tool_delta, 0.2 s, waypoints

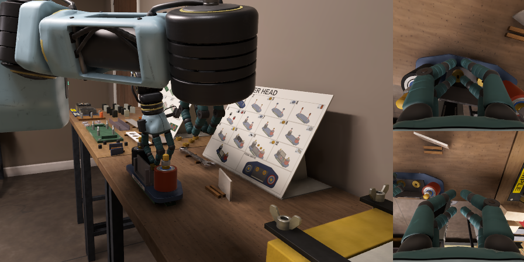R 12 128 624, 0 100 0, 51 0 -86, 6, tips 19 -11 131, 19 11 131, -19 11 131, -19 -11 131. L -97 261 830, 13 99 10, 65 0 -76, 7, tips 19 12 131, 19 -11 131, -19 -12 131, -19 11 131. Base. Camera 334, 1 21 98, 100 -3 0

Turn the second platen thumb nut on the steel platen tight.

R501499500500500500501t500500500i500501500m500500501r500500500 L495510504486506576501t500500500m500501501r500501500 B500500500
